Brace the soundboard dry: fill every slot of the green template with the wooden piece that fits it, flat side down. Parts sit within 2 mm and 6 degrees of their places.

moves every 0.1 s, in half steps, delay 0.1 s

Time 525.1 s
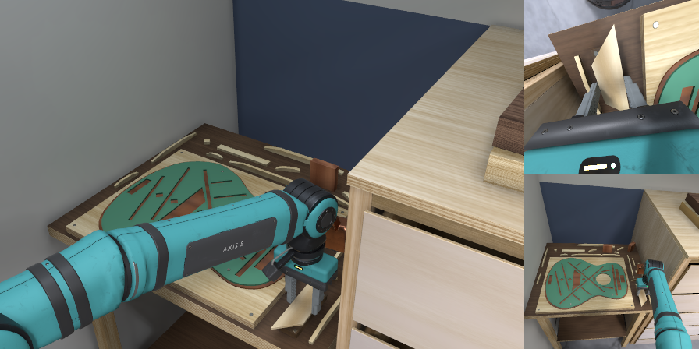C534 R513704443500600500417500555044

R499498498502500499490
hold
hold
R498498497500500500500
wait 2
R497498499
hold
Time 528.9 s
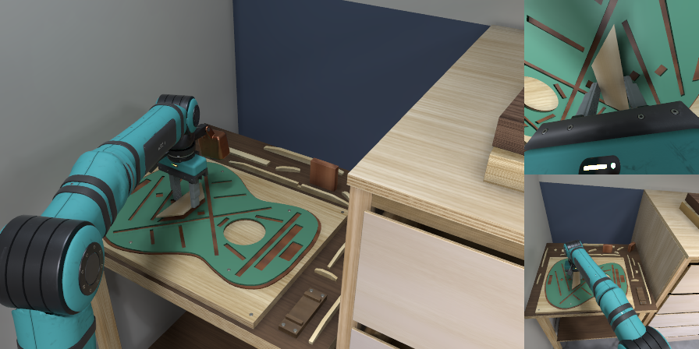C534 R448700522500600500417500555044

hold
R501498497
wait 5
R499504498
R500510500
R500514500
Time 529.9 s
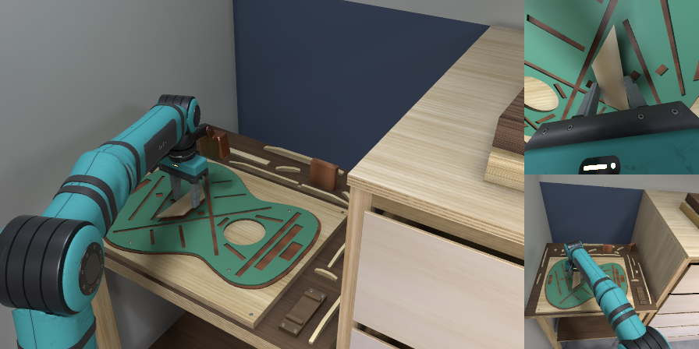C534 R448700522500600500417500555044

R502514499
R501510497
R500506496
hold
R499500498
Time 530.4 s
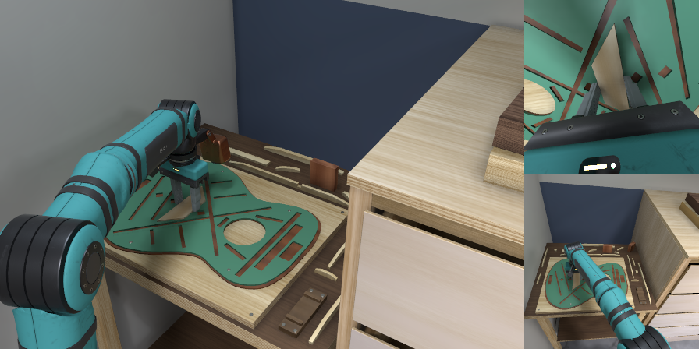C534 R448703523500600500417500555044

hold
hold
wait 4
R501498497500500500510
R501498497500500500508
hold
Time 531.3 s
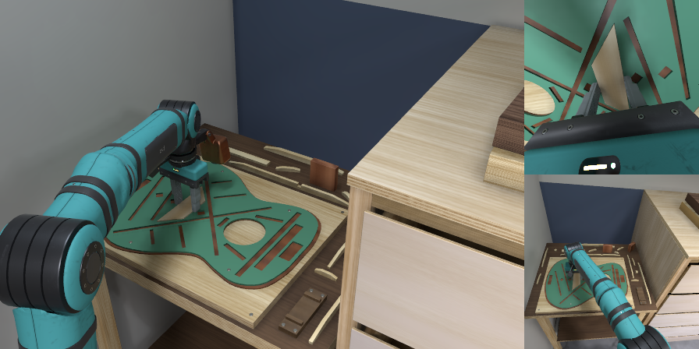C534 R448703523500600500417500555044

hold
R499498498
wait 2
R504484495
R514470492
R547456477
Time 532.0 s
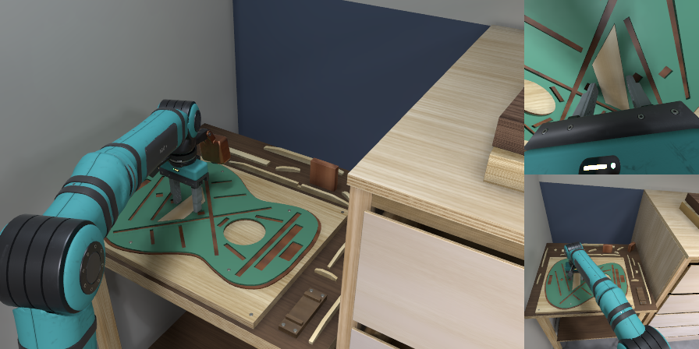C534 R449703522500600500417500555052

R581452464500502500500
R616460448500504500500
R636474439500504500473
R645488436500504500500
R649494434500504500500
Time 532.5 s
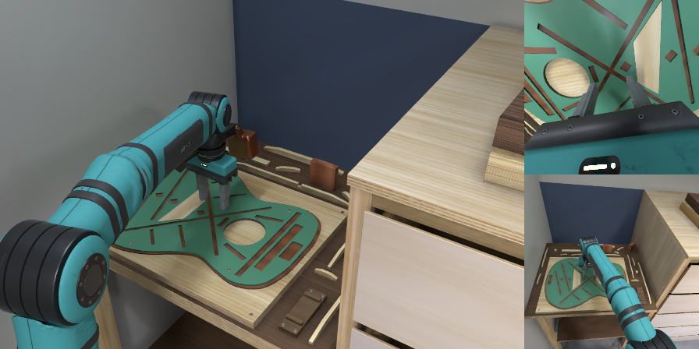C534 R472695512499600500418499557052

R651496433500506500500
R651496433501506497500
R651498433
R651498433501504497500
R651498433499504498500
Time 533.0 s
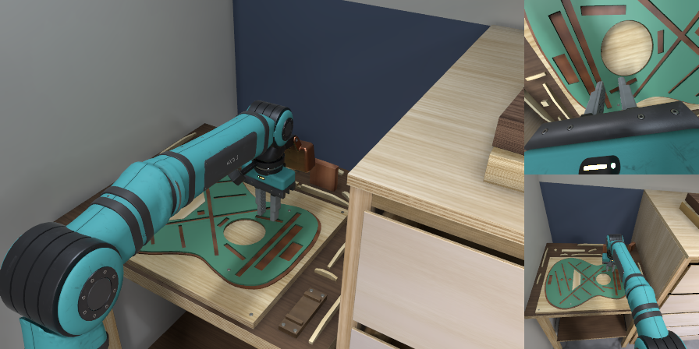C534 R500695500499600501420499560025

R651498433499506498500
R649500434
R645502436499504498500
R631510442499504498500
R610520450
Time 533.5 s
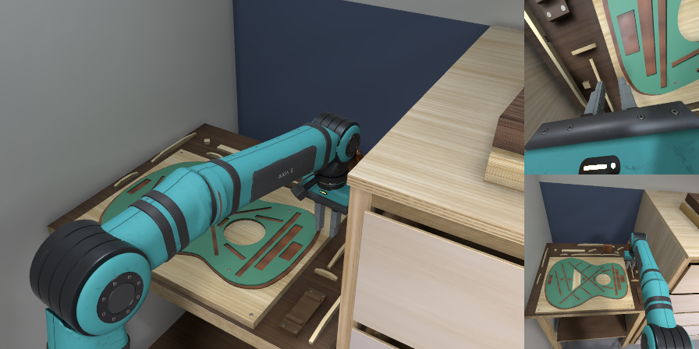C534 R531695486499600501422499562025

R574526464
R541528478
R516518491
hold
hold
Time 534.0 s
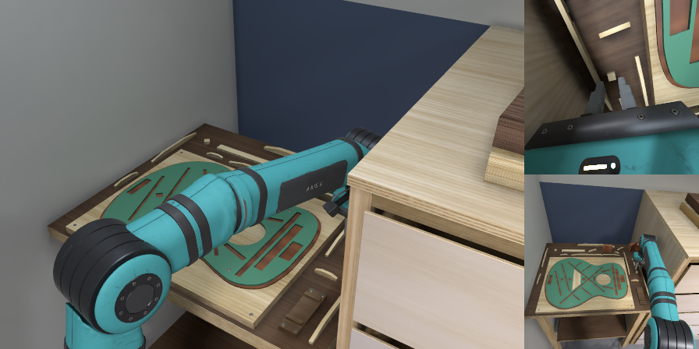C534 R544700481499600500423499563025

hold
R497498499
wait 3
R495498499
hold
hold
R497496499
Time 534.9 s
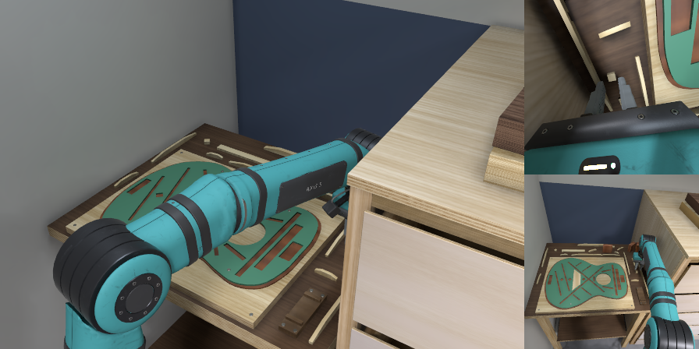C534 R543701481500600500423499563025

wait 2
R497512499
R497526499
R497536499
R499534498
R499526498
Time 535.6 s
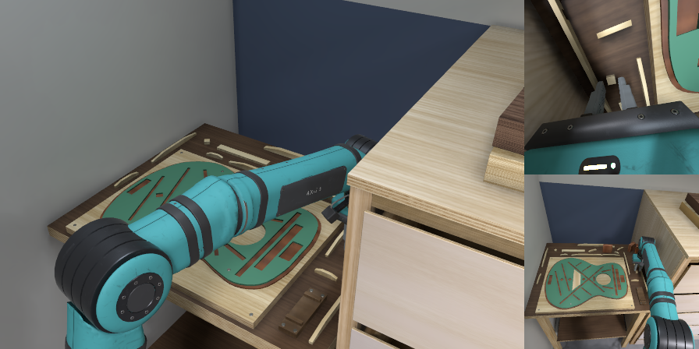C534 R543706481499600500423499563025

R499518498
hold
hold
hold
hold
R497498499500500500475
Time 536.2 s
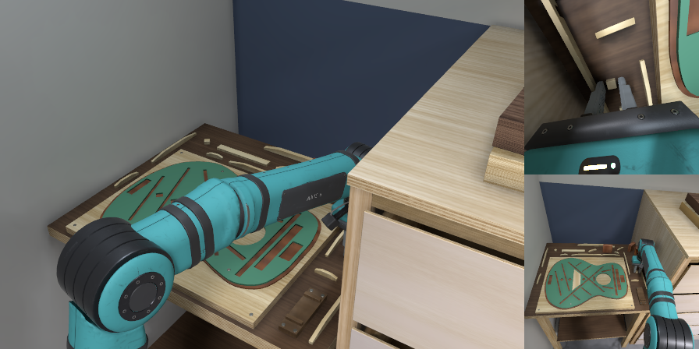C534 R543708481500600500423499563025

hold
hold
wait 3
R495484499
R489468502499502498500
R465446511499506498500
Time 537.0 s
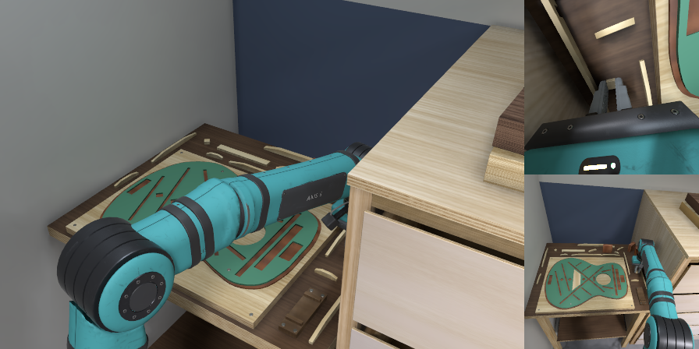C534 R543708481499600500423499563015

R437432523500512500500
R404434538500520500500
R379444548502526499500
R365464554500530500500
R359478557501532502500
